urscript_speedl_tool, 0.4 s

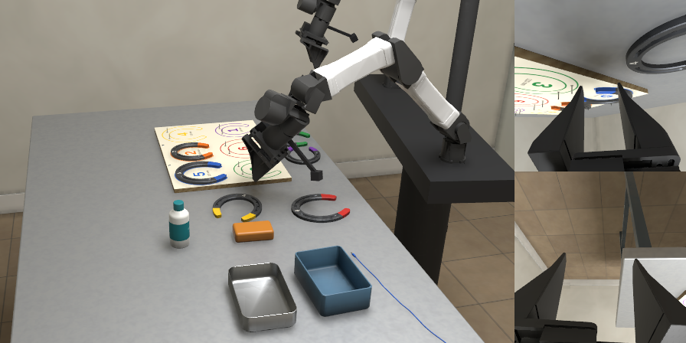R 212 673 2220, -38 92 -4, 10 0 -100, 75. L 24 727 1466, -59 75 30, -45 0 -89, 38. Camera 778, 1 44 90, 100 -2 0

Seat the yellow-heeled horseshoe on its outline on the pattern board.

speedl(in_tool([0.000, 0.000, 0.000, 0.00, 0.00, 0.00]), a=5) # right
rq_move(0) # right
speedl(in_tool([-0.001, 0.100, 0.014, -0.14, -0.11, -0.12]), a=5) # left
rq_move(126) # left
